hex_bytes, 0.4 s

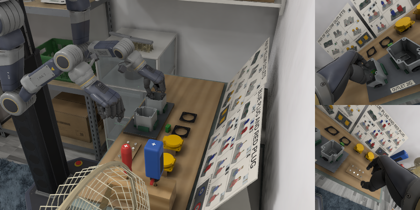R -162 581 804, 0 100 0, 95 0 -32, 26, tips 15 18 124, 15 75 125, 6 43 74, -10 41 66, -21 39 60. L -12 655 1050, 12 99 -2, -95 12 30, 13, tips 15 -27 125, 15 -67 126, 6 -43 74, -10 -40 65, -21 -39 59. Base. Camera 743, -1 55 83, 100 1 0

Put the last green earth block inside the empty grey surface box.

800800800800800800BA28008008008008008008008008008008008008008008008B172C5987D18B685ADAF8008008008068057F2800800800800800800800800800800800800
